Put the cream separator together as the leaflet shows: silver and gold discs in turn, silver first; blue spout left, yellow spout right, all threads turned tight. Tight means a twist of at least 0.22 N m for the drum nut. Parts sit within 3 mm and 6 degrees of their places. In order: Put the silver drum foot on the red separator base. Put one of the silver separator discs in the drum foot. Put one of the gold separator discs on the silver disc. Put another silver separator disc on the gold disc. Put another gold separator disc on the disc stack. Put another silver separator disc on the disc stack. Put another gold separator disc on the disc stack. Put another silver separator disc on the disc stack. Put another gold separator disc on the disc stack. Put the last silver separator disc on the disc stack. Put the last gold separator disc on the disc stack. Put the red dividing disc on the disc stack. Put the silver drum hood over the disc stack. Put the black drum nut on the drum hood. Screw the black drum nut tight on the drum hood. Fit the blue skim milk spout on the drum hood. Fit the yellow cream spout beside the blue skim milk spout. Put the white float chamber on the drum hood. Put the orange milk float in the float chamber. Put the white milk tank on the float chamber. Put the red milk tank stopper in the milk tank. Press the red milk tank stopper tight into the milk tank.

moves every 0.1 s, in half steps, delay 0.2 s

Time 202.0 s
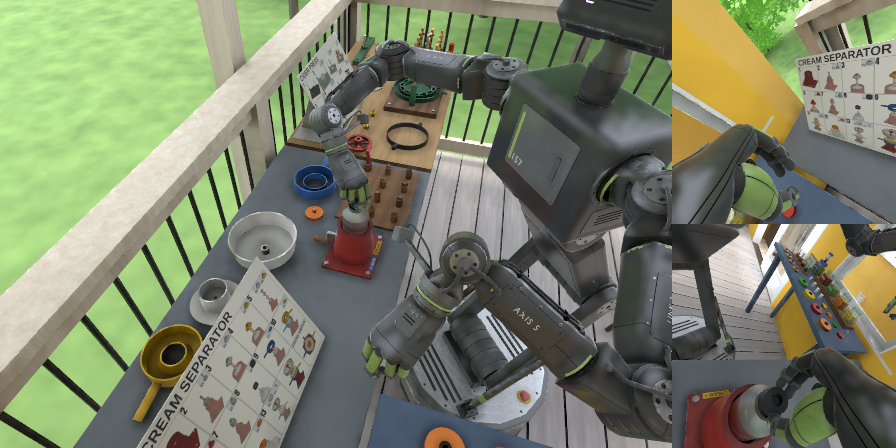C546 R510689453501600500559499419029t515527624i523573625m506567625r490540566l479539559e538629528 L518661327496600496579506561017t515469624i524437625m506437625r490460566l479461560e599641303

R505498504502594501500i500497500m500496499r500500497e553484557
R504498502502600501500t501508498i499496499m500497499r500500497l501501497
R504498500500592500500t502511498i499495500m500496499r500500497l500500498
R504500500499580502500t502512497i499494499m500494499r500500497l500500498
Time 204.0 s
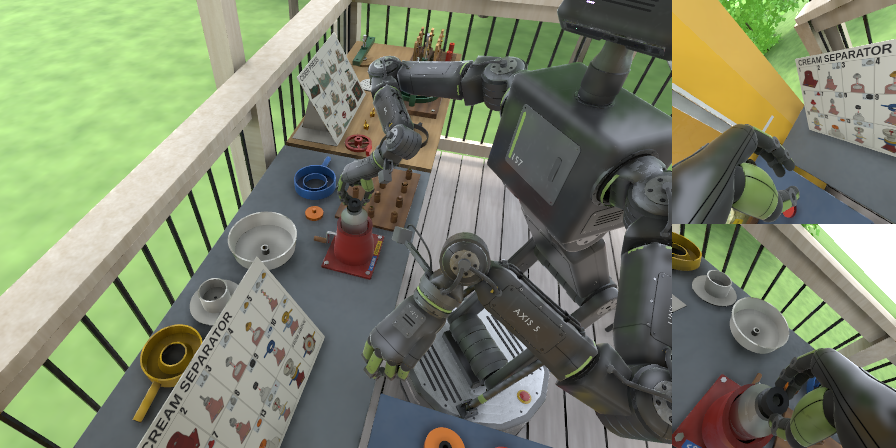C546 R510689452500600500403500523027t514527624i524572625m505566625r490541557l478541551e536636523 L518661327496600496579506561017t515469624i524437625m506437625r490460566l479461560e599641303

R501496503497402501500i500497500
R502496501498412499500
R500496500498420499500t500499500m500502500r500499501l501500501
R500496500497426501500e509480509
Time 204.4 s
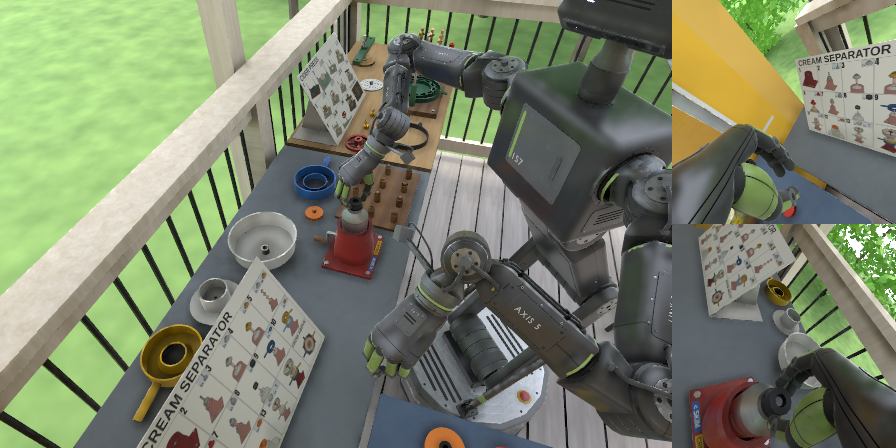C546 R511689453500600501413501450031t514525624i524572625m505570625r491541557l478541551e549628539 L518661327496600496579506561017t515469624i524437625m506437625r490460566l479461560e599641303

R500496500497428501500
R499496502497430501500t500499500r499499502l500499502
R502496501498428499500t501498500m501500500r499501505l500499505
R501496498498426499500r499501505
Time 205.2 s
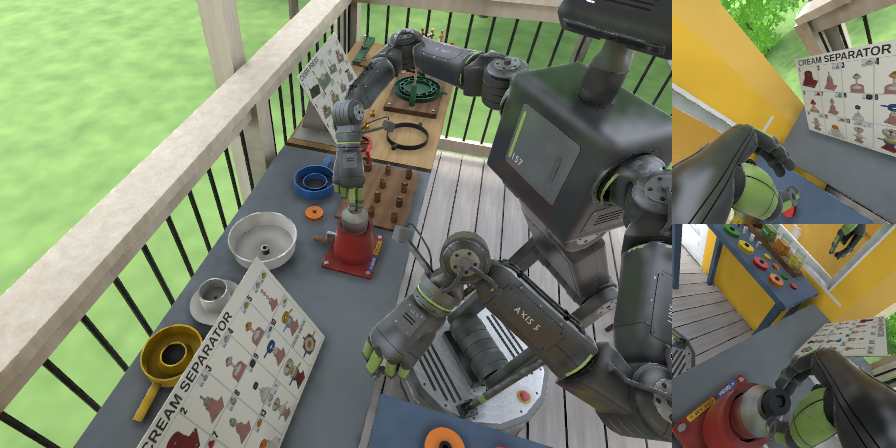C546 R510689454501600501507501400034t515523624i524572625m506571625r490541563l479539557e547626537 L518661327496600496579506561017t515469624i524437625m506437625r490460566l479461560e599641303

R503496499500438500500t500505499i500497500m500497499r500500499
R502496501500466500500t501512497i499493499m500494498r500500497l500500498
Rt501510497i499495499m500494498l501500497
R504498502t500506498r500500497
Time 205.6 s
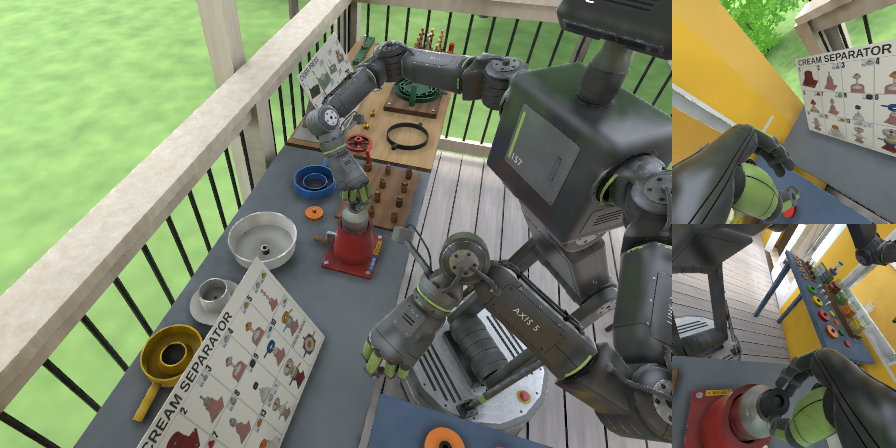C546 R510689453501600500565500424030t515526624i524572625m506569625r490540566l479539559e537629527 L518661327496600496579506561017t515469624i524437625m506437625r490460566l479461560e599641303

Rt500508498i500496499r500500497l501501497
Rt500511497i500495499m500495498r500500497
R501498498499512502500r500500497l500500498
R503498499502546501500t501512497i499495499m500494498r500500497l500500498
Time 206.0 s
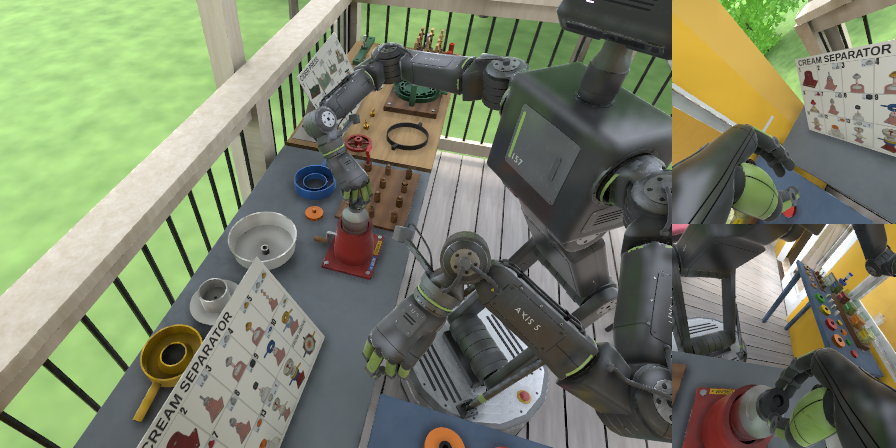C546 R510689453501600500569499427026t515527624i523570625m506567624r490540562l480539556e536629525 L518661327496600496579506561017t515469624i524437625m506437625r490460566l479461560e599641303

R504498502502580501500l500500498
R505498504502594501500t502512497i499493499m499493498r500501497l500501498
R505498504500598500500t503514496i499492498m499492498
R504498500500590500500t503516495i499491498l500501499e544480539
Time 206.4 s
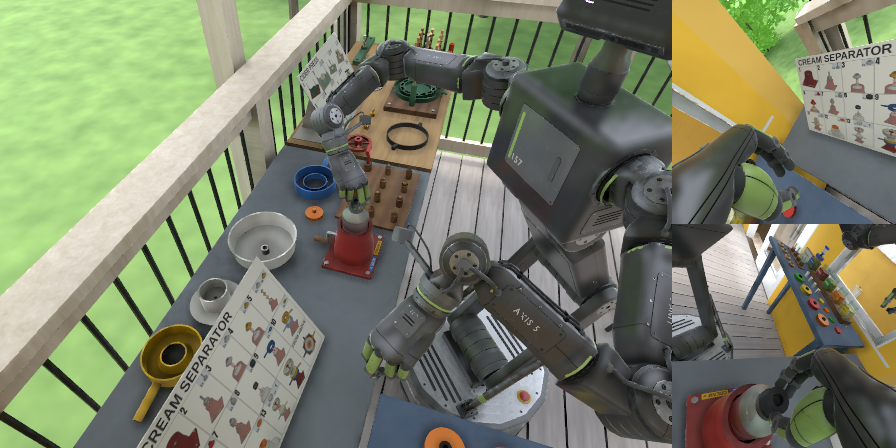C546 R510689453501600501543501410024t514529623i524570625m507566624r490540559l479539553e541628531 L518661327496600496579506561017t515469624i524437625m506437625r490460566l479461560e599641303

R504498500500580500500r500501499l500501499
R503500499502572501500
R504500500502570501500t504516495r499501499l500501499
R504500500500570500500
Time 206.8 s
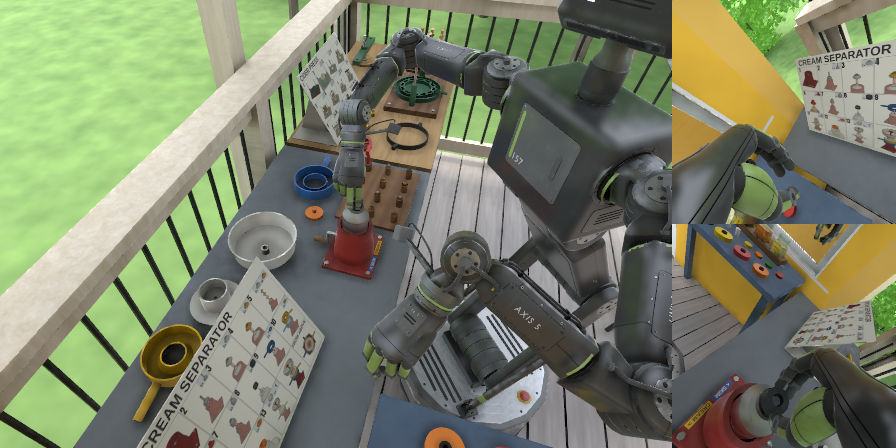C546 R510689454501600500478501402023t514529623i524569625m506565624r490541557l479541552e551625540 L518661327496600496579506561017t515469624i524437625m506437625r490460566l479461560e599641303

R504500500500570500500
R504500500502572501500r500502499
R503500497502582501500
R502500496502592501500
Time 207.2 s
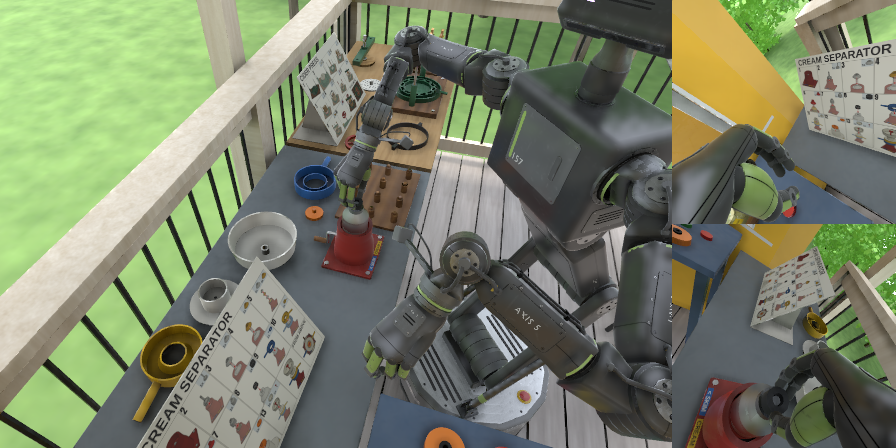C546 R511689453500600500433500426023t514529623i524570625m506565624r490542556l478542551e553625542 L518661327496600496579506561017t515469624i524437625m506437625r490460566l479461560e599641303

R501500498503600499500
R503500499503610499500
R503500499502602501500t502508498i499496499m500496499e429538409
R503500499504576502500t499500500i500499500m500499500
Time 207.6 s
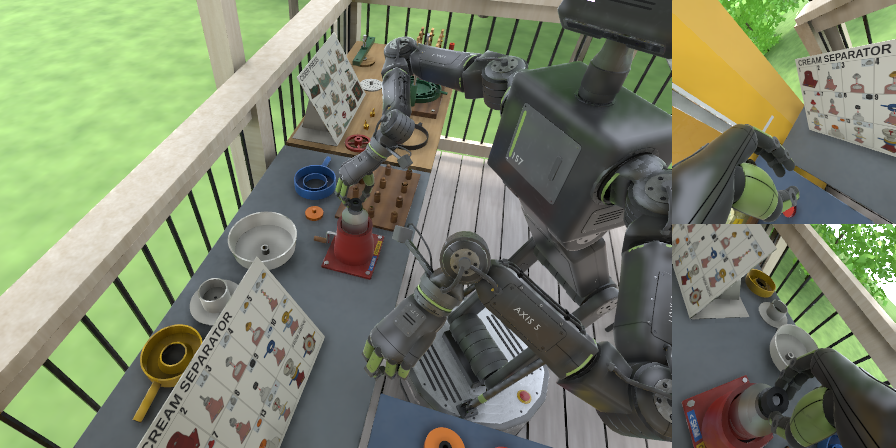C546 R511689453500600500402500482023t514529623i524570625m506565624r490543556l478542551e544631534 L518661327496600496579506561017t515469624i524437625m506437625r490460566l479461560e599641303

R503500499503524499500t500498500i500502500m500502500
R504502502501462498500t500497500i500504500m500504500
R503502503501416498500t501498500
R504500506501392498500i500502500
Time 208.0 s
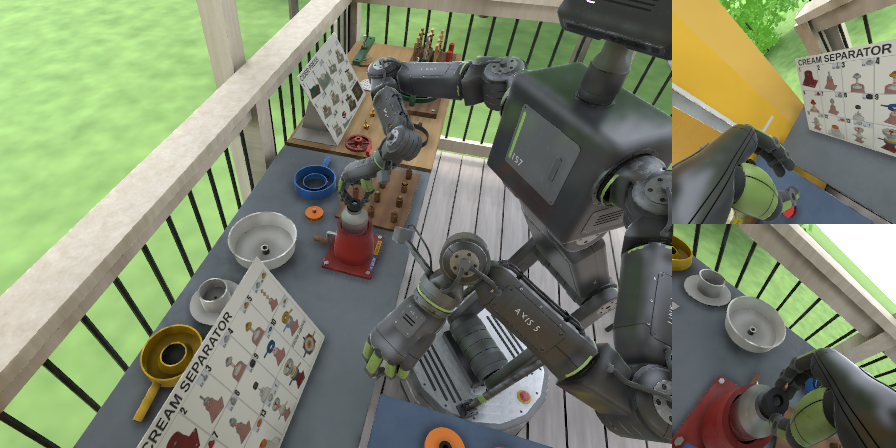C546 R510689452499600500406499533026t513527624i524570625m506565625r490543556l478542551e534637521 L518661327496600496579506561017t515469624i524437625m506437625r490460566l479461560e599641303

R503496503500390500500i500498500e570454578
R501496503497402501500i500497500
R500498500498414499500
R500498500498420499500
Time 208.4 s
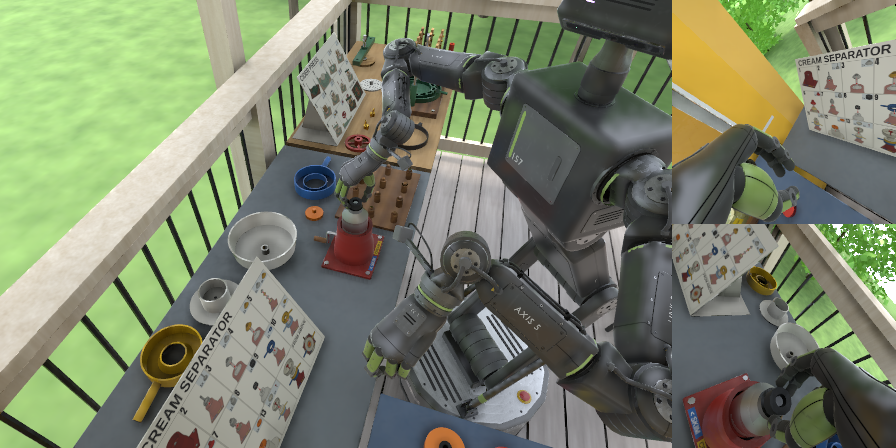C546 R511689453501600501407501464032t514525624i524573625m506569625r490543556l478542551e547629537 L518661327496600496579506561017t515469624i524437625m506437625r490460566l479461560e599641303

R500496500498426499500
R502496501497430501500
R501496503497430501500e488490492
R500496500498428499500m500499499
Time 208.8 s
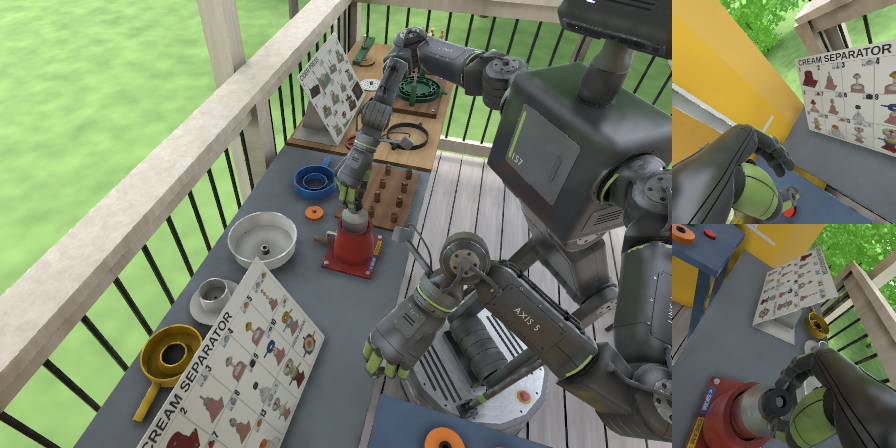C546 R511689453501600501444502417031t514525624i524571625m506570625r490543556l478542551e553625542 L518661327496600496579506561017t515469624i524437625m506437625r490460566l479461560e599641303

R501496498498426499500
R503496499498420499500t501502501i500501501m501496501r500497510l501497509
R503498499497406501500i500501500m501502501
R501498498497394501500t501503501r500498509
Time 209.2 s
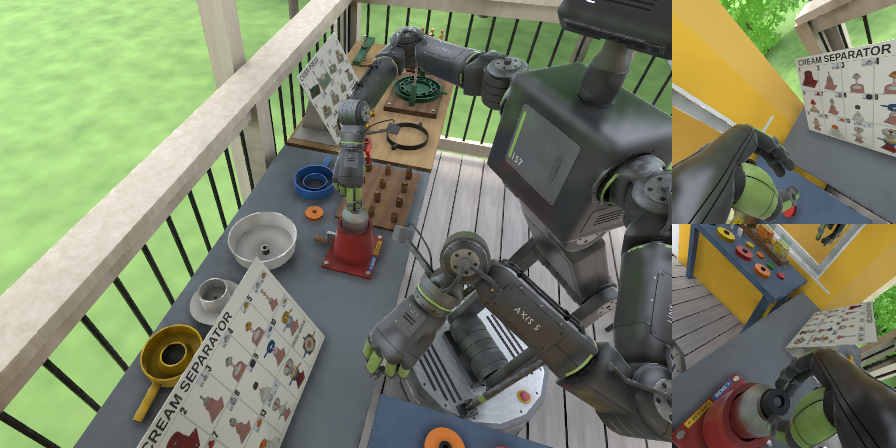C546 R510689454501600501493501400030t514525624i524571625m506569624r490543556l478542551e549625539 L518661327496600496579506561017t515469624i524437625m506437625r490460566l479461560e599641303

R501498498498410499500t500505500
R503496499500440500500t500501500m500499500
R504498500500470500500t500507498i499496500m500494499r500500499l500501499
Rt501510497i499494499m500492498r500500497l501500497
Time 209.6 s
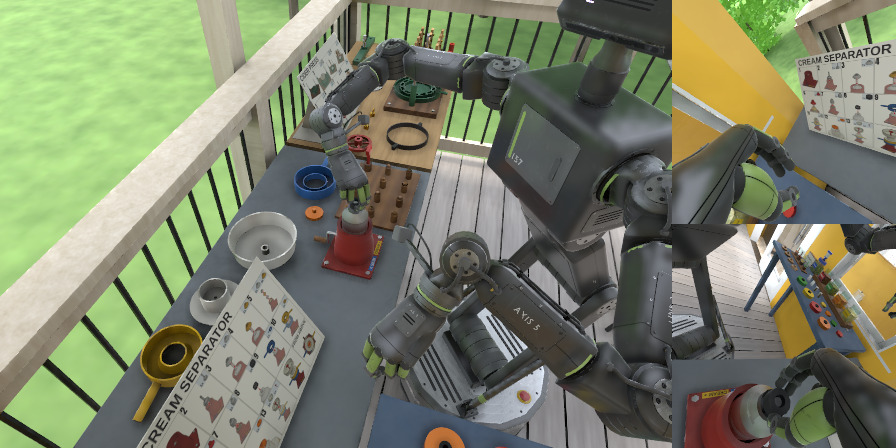C546 R510689453501600500558500419030t515527625i524572625m506571625r490540566l479539560e538628528 L518661327496600496579506561017t515469624i524437625m506437625r490460566l479461560e599641303

R502498501t500508498i499496500m500495499
Rt500510497i500496499m500494498r500500497l501500497
Rt500512497i500496499m500493498r500500497l501500497
Rt501514496i500494499m499492497
